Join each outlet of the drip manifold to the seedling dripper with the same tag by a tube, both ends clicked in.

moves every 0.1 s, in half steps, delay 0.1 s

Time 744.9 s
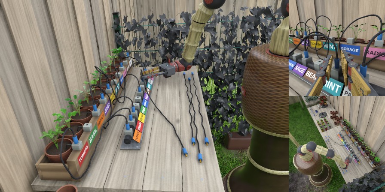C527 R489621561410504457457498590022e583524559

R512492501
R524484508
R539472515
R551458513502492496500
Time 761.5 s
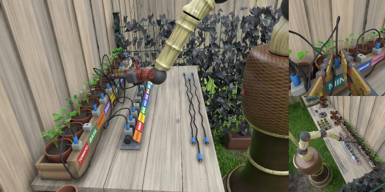C527 R453604530423518561562498578022e571507490

R559452480493522491500
R562458498485538485500
R563472520475554480500
R560482534467568480500
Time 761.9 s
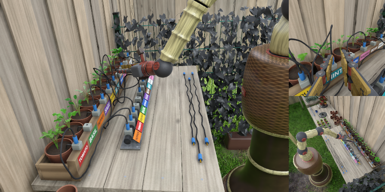C527 R465595527438528573576499565022e574493484

R561490542461576479500
R563492544455580483500
R565494547451584491500e455490539
R565492547450586497500e462498556
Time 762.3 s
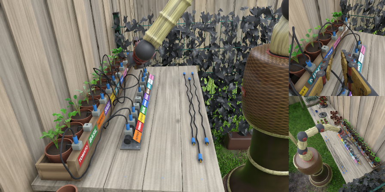C527 R478594535486557581599500517022e567486488

R565492547450586505500e471498568
R563490546451586513500e483492579
R565492549455586519500e498490586
R565494550460588523500
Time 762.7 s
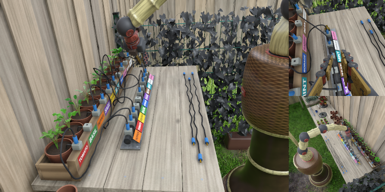C527 R491593545524582552590501457022e566482503

R566502557468590526500
R570512565476592524500
R575524575484594523500
R581532582491594519500
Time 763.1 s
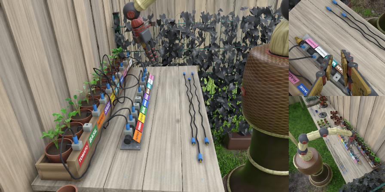C527 R505595557529594516546500411022e574478520

R581536582497594518500
R581536582501596516500
R581536582503596516500
R581534582507594517500
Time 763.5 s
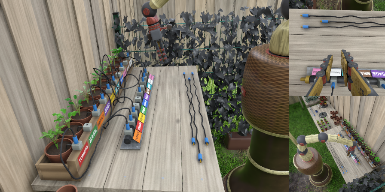C527 R521603574520598495478500402022e585477535

R579536580509594515500
R577538575511594513500
R571540571515594511500
R566540565518594507500
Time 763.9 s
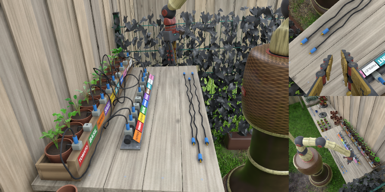C527 R537612592505600493421499439022e596477543

R558542558518592505500
R553542548516582503500
R542536537514566501500
R528530524510546499500
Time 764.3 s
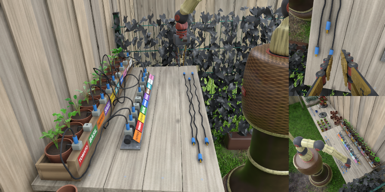C527 R549622604500600503400500498022e601480547

R515520513506526498500
R506510504504510498500
hold
R502496496
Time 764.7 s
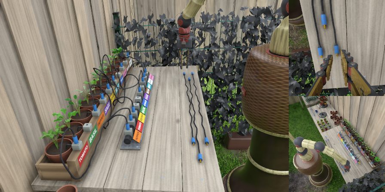C527 R552626607501600506401500516022e600482548

R502496496
hold
hold
hold
R500496496
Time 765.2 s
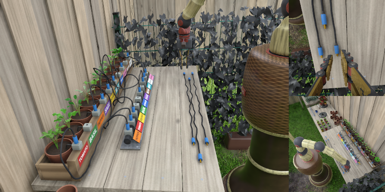C527 R552626606501600507401500515022e600482548

hold
R500496496
hold
hold
R501502492
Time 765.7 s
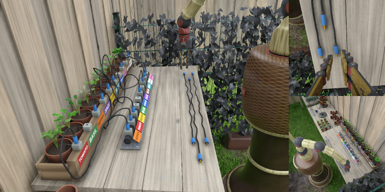C527 R552626606501600507401500515022e600482548

R501510486500496500500
R502522476500492500500
R500528472500492502500
R500530476500494502500
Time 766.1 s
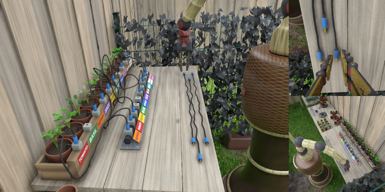C527 R552631602501600507401500511022e599483547

R501526484500496500500
R503522490
R502516494
R500506498
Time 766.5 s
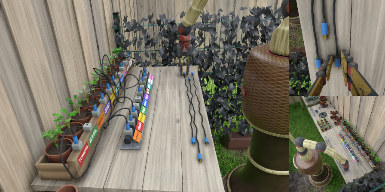C527 R552636600501600506400501510022e597486547

R500502498
hold
hold
R502500498502500500478
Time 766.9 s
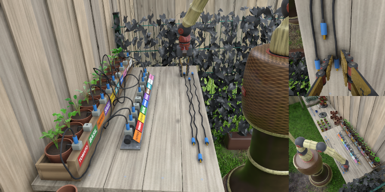C527 R551636600501600506400500509022e597487548

hold
R502500498500500500500
hold
hold
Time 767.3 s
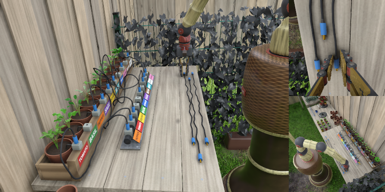C527 R551637600500600507400500509014e597487548

R504498496
hold
hold
hold
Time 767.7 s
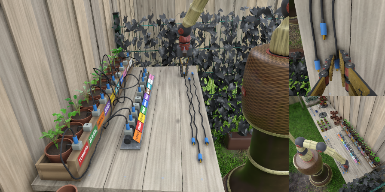C527 R551637600501600507400500510013e597487548

hold
R502496498
R502488498
R498474496498500500500
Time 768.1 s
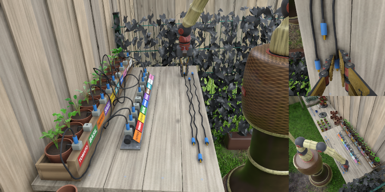C527 R552636600501600507400500510012e597487547

R485450491492504501500
R471430486484510503500
R451414477474518504500
R434406467463524508500
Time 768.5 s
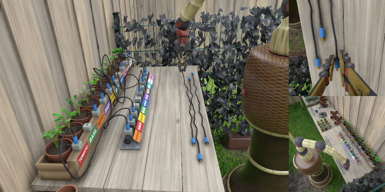C527 R546624597499600496401500516012e598480547

R420400463455528511500
R413396460453530515500
R411396460453532517500
R411396458452532521500
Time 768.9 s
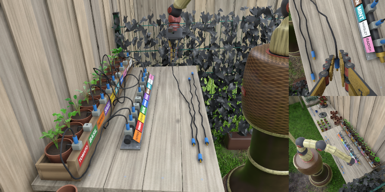C527 R528603589487594467407500537012e596477550

R409404458454532523500
R403412457456532527500
R393432453456532529500
R385450450458532531500
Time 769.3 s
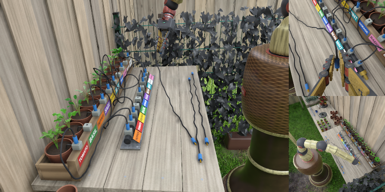C527 R507586580462576446418499557012e594478553

R379468446460532533500
R377478446464534536500
R387492446465534538500
R401506447467534540500
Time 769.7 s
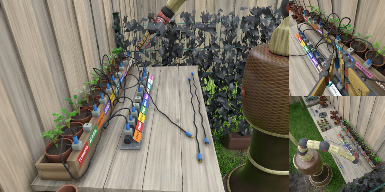C527 R482582569435548441432499574012e588486552

R427530449469534540500
R449550456473532540500
R462562467477530537500
R465562478484524531500
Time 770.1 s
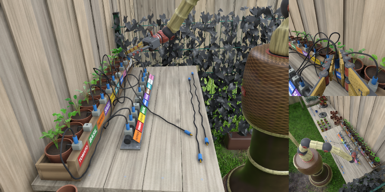C527 R469592561415517451450499586012e582502550

R457546489491516521500
R448528500495510512500
R447512506
R457504509
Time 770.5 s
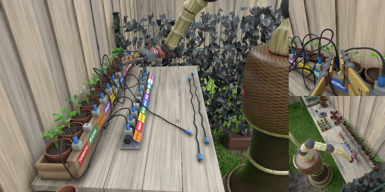C527 R458599560410505457456498590012e576516549

R472498506500502500500
R484496503
Re509538489
Re511536489
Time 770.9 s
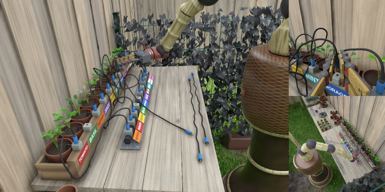C527 R454599561410505457457498590012e574519549

hold
hold
R502502498
R502508498
R504514498
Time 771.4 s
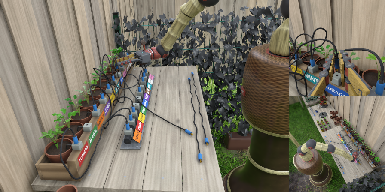C527 R454600561410506457457498590012e574520549

R504516496
R504516496
R502516496
R504514496
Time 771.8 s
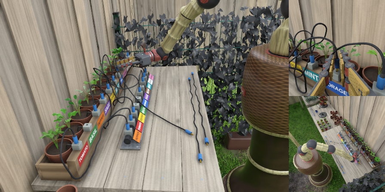C527 R454604561410506457457498590012e574523549

R504514496500502498500
R504516496
R504514496
hold
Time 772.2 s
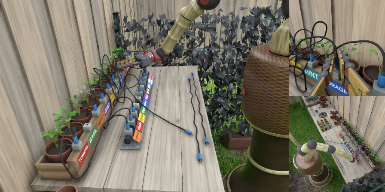C527 R454605561410506457457498590012e573524549

hold
hold
R504510496503502492500
R504510496507502484500
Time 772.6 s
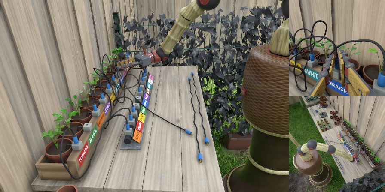C527 R454605561410508457457498590012e573523549

R506520494509502481500
R510530495507500480500
R512540495505500482500
R515548493
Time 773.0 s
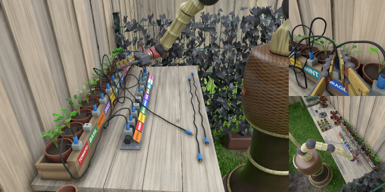C527 R453605561411517458457498590012e573518548

R515550493501502488500
hold
R511538491501500488500
R511534493
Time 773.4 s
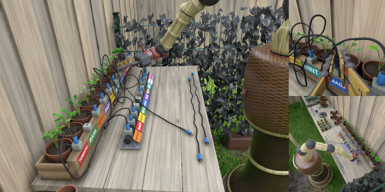C527 R453606561411518458457498590012e573519548

R508518495500500494500
R506500498500500498500
R506492498500500500500
R504488500
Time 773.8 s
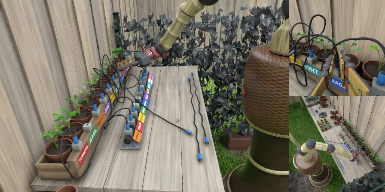C527 R454606561411518458457498590012e574518548

R504490500
R506492498
hold
hold
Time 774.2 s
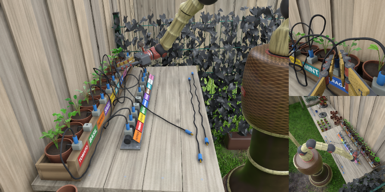C527 R454606561411518458457498590012e574517548

R504494498
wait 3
R504494498500500500510
hold
hold
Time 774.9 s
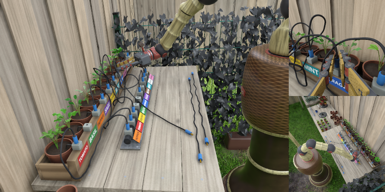C527 R454606561411518458457498590012e574517548

hold
hold
hold
R502494498
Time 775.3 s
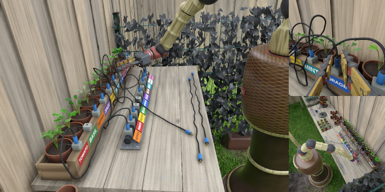C527 R454606561411518458457498590022e574517548

R510490503
R524482508
R539470515500498498500
R553460514502492496500
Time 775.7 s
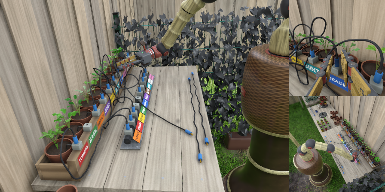C527 R458603563411518458457499590022e576513549

R560452506505480492500
R561456490509464487500
R552466467515444479500
R548476449524428474500
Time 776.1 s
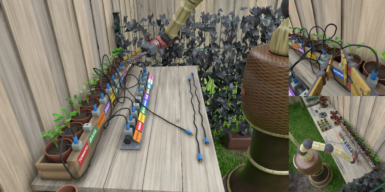C527 R470595562425529440437498578022e580503553

R546486437530418472500
R547490433536414476500
R547490431541412481500
R547486431543410487500
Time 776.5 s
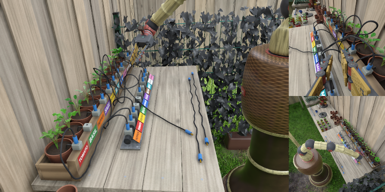C527 R479594549475556421404498529022e570501550

R547486433544410495500
R547488435544412501500
R544486437543412509500
R544488437541412515500
